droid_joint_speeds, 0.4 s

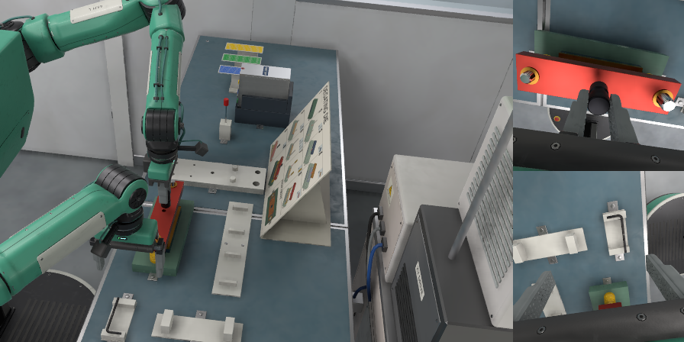R joints 97 58 -91 117 -85 93 -31, 508 -278 210, 0 -1 -100, -100 0 0, 110. L joints 110 16 -115 105 105 -68 82, 514 4 157, 0 1 -100, 1 -100 -1, 24. Torso joints 638. Base. Camera 766 -979 1070, -2 77 -63, 99 9 7

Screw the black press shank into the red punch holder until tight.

[0.00, 0.00, 0.00, 0.00, 0.00, 0.00, 0.00, 0.00, -0.05, -0.03, -0.03, 0.00, -0.05, 0.02, 0.04, 0.99, 0.000, 0.000, 0.000, 0.000]
